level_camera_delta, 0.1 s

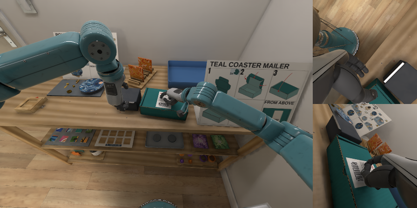R 71 424 392, -8 98 18, -54 -20 82, 0, tips 32 78 94, 28 110 121, 5 41 64. L -123 298 330, 15 69 70, 13 -72 68, 44, tips 15 -17 124, 21 -77 125, 4 -77 126. Base. Camera 485, 0 73 68, 100 0 0

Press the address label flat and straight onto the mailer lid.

R500504499499500499500t500500500i500499500m500500500 L500501501500500500501t500500500i500500500m500500500 B500500500
